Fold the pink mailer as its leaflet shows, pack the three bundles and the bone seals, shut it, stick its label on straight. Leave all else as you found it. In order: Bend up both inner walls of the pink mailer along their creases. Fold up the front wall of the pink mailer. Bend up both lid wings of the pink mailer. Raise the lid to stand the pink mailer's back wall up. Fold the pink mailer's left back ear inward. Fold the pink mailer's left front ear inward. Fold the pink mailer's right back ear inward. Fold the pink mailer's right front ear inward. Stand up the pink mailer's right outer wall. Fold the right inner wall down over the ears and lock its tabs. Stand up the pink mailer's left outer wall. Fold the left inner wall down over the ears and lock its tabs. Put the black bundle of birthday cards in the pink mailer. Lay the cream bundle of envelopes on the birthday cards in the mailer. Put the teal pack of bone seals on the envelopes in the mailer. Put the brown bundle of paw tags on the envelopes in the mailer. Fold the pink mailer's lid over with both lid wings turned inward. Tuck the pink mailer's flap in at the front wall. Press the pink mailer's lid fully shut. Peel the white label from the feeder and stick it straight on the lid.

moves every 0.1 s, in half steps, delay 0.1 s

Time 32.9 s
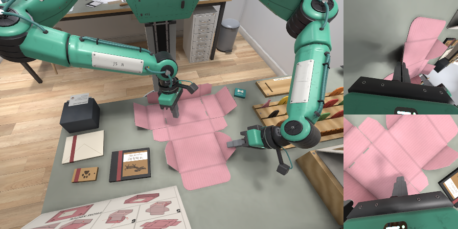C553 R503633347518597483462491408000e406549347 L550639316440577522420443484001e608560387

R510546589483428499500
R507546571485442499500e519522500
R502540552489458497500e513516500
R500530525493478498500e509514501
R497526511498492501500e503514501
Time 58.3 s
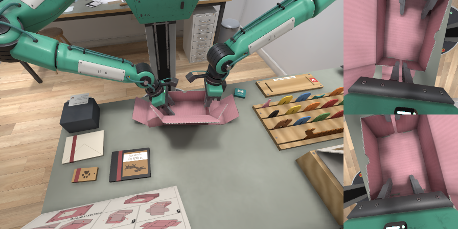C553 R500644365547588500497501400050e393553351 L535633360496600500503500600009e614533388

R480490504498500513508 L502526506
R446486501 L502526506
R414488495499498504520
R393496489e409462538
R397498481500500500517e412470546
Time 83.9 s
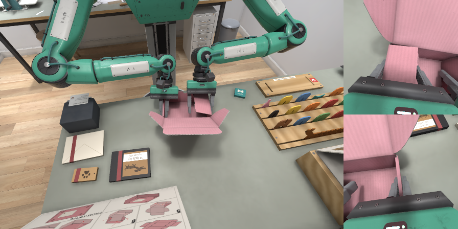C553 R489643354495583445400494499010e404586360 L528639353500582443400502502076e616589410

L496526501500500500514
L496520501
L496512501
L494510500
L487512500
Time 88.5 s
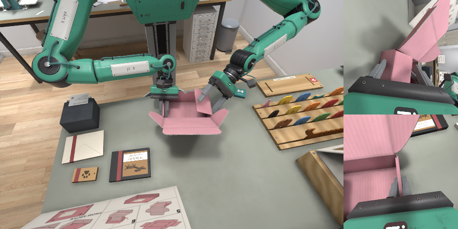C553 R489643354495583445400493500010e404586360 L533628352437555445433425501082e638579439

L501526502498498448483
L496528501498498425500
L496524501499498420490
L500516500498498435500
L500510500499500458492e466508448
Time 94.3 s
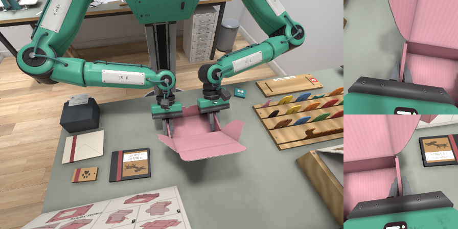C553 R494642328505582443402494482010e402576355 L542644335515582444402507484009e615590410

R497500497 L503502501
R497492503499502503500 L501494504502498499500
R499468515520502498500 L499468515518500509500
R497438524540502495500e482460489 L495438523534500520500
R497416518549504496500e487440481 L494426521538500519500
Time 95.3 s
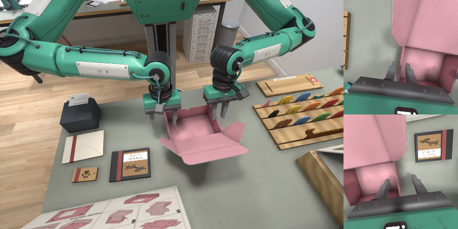C553 R489622329502599484402499482067e397562352 L541626338504598479402501482032e615581402

R397522488509504501500 L468488555515500501500
R406536476509504501500 L464498562511500503500
R432546453507504502500 L465506566509500503500
R456550430507504502500 L466506564509500501500
R470552415507504502500e524512490 L465506566509500501500
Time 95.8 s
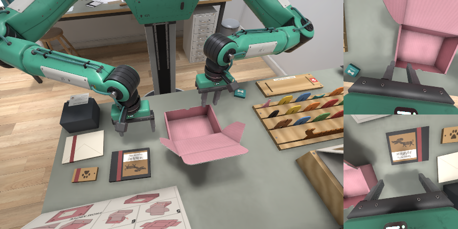C553 R467627325501600493401500485100e381562359 L534622350502600492402501482034e613582401

R476550413507504502500e537510484 L464504564509500501500e487514498
R483538428504504501500 L469504554507500502500e493498492
R489528449 L480502540506500500500e500482487
R496520474500500500500 L490500522e503484491
R499518490
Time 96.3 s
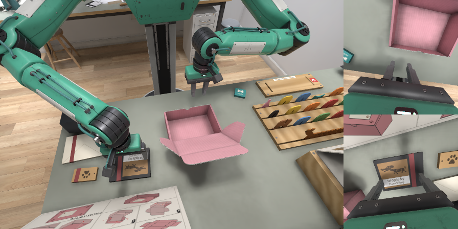C553 R460640305499600500401499489100e387565357 L526624365501600499402501482034e610583399

R500516500
R501514502
R501508502
hold
hold
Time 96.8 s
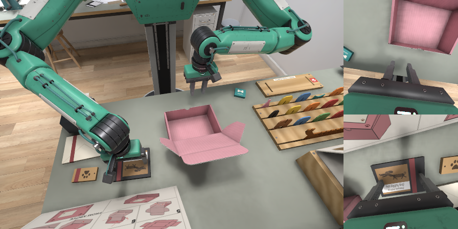C553 R460644302500600500401500488100e389567357 L525624367501600500402501482034e610582399

hold
hold
L501498502
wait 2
R501506521499498503500 L501498502
R502508539499494503500
R502508569501492502500
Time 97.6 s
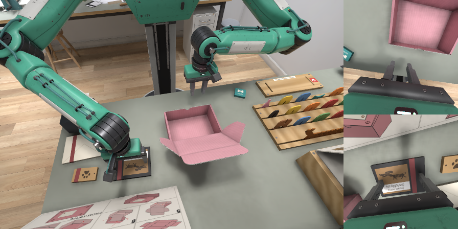C553 R460644304501600499401501487100e388567357 L525624367501600500402501482034e610582399

R501510592501490504500
R500510608501490504500e466504519
R498510610e468504519
R498512610501496504500e471508520
R501512611501496504500e477514520
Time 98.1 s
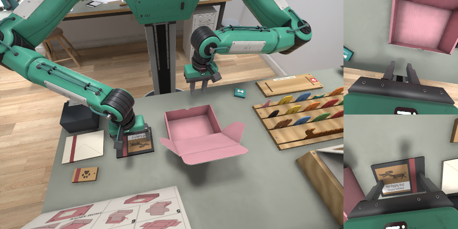C553 R461643324501600499402501481100e379567362 L525624367501600500402501482034e610582399

R502512609e484512516
R507512609
R516514606
R529514600
R551514584
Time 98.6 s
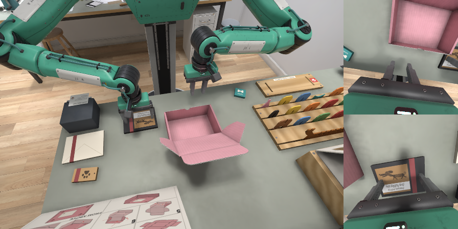C553 R464643353501600499402501480100e374570366 L525624367501600500402501482034e610582399

R568514566 L501500502
R566514539e569528473 L488510502
R550512517 L473520502499500503500
R525502506 L463526504
R503490503499500503460 L460530505499500503500
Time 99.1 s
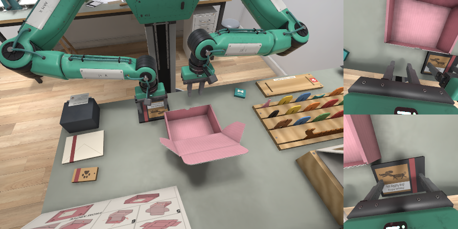C553 R477643363501600500402501480099e386576362 L522626367501600500402501482034e608583398

R465484497499502503460 L458530506499500503500
R430482492500502500460 L456530506
R403484488501502497466 L456530506499500503500
R398484485501502496500e403458551 L458530506
R413486486e420460545 L466524505501500502500
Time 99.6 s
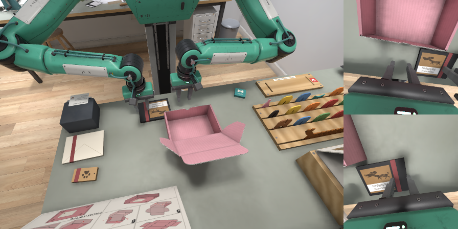C553 R463640361501600500402501481034e375572367 L510635368498600499402498482034e600590396

R438490491499502498500e444470535 L476516504501500502500
R467494496 L489508504
hold
L503500501
hold
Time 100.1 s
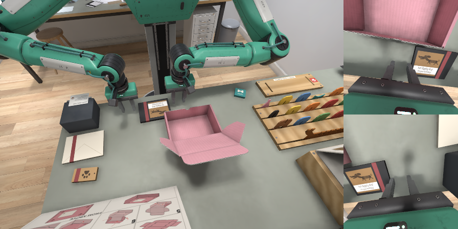C553 R452638359503600500402503482034e362565375 L506638369498600500402498482034e596592395

hold
hold
hold
R501498504
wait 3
R503512497500498500500 L498512501500498500500
R506524494500496500500 L496524499500496500500
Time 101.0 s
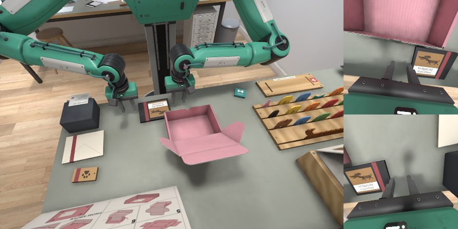C553 R452638360503600500402503482034e362565375 L506638369498600500402498482034e596592395

R506530494500496500500 L496530499
R503526497 L498526501
R501522502 L499522503
R501518504 L499518503
R509508503 L494510500
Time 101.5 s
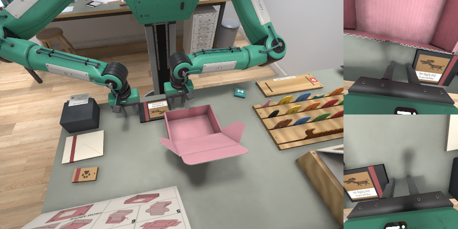C553 R453645358503600500402503480034e363568374 L505646368498600500402498481034e594595397

R516502503 L487502500
R521502506 L485498499
R521500506 L487496498
R516486505 L494482500
R512466504 L494462500499500503500e499484485
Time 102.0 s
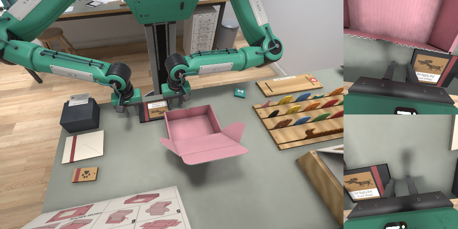C553 R455646359501600500402501480032e366570373 L502646368499600500402499480032e592596396

R512428504 L492426501e501470477
R514402504 L496402499
R527404493 L510406491
R548426480501500497500e534474462 L530428475499502504500
R575460460 L557462456
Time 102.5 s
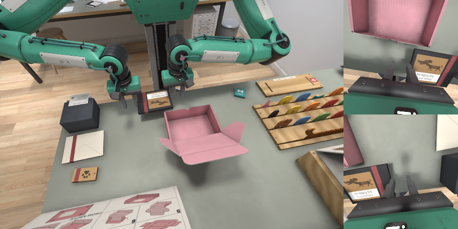C553 R457628357501600500402501480032e365564371 L505628366499600500402499480032e593589391

R596484447501502496500 L577486441499502504500
R605496442 L586498434
R605496440 L586500436499502503500
R605496440499500496500 L586498434
R601498443 L582500437499502503500
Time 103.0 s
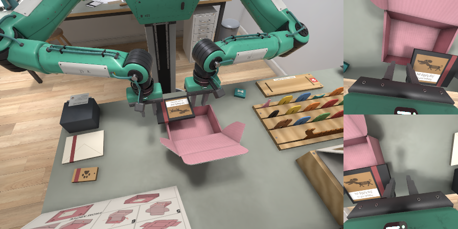C553 R479625342501600500402501482032e385564358 L526626350499600500402499482032e606582395

R586498455e585500470 L567498448e532478513
R567496467 L546498462
R539494485 L520496479
hold
R509496503
